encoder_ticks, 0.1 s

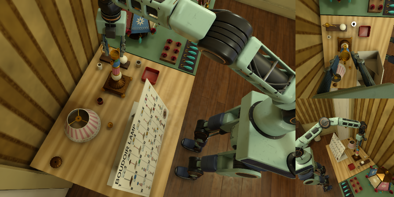R joints -8 59 -39 54 34 77 51, 677 -92 287, -1 0 -100, -96 -27 1, 48. Torso joints 442. Base. Camera 457 373 929, 3 -43 -90, -95 -30 11
1953,2719,1604,2657,2431,2927,2632,48,442,0,0,2048

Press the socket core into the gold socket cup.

1955,2717,1602,2651,2430,2934,2636,48,442,0,0,2048
